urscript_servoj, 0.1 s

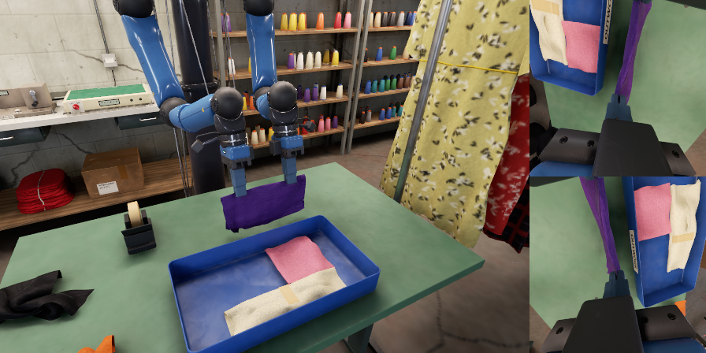R joints -16 26 88 -4 -99 -75, 613 -78 145, 25 0 -97, 97 0 25, 2. L joints -17 26 87 -5 -99 -74, 613 70 145, 25 0 -97, -97 0 -25, 2. Torso joints 716. Base. Camera 1226 -285 548, -79 36 -49, 42 91 -1
servoj([-0.2807, 0.4456, 1.5348, -0.0715, -1.7353, -1.3126]) # right
rq_move(250) # right
servoj([-0.2980, 0.4552, 1.5191, -0.0788, -1.7337, -1.2955]) # left
rq_move(250) # left
set_torso([0.716])
set_base([0.000, 0.000, 0.0000])

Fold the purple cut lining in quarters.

servoj([-0.2736, 0.4924, 1.4484, -0.0700, -1.6923, -1.3169]) # right
rq_move(247) # right
servoj([-0.2836, 0.4984, 1.4396, -0.0734, -1.6911, -1.3051]) # left
rq_move(247) # left
